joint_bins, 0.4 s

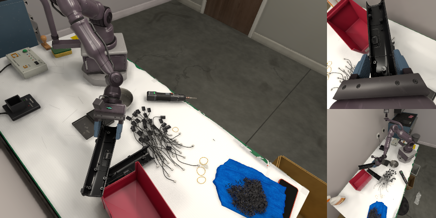R joints 32 50 44 106 56 -41 116, 536 -32 178, 73 -23 -65, -31 -95 0, 59. Camera 990 -31 809, -62 25 -74, 25 96 11

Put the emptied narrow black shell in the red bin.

127 142 119 89 118 192 82 143
